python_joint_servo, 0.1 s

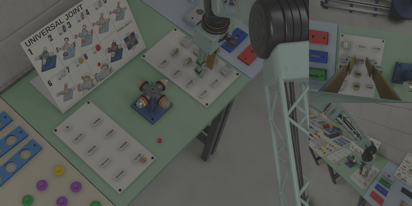R joints 39 58 77 0 45 -39, 758 -591 55, 0 0 -100, 0 100 0, 44. Torso joints 166. Base. Camera 293 255 1359, 33 -40 -86, -74 -68 3
arm.servo_j([0.682, 1.017, 1.346, -0.001, 0.781, -0.680])
arm.gripper.move(0.044)
torso.move(0.166)
base.move(0.000, 0.000, 0.000)

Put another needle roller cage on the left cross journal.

arm.servo_j([0.682, 1.030, 1.347, -0.001, 0.766, -0.679])
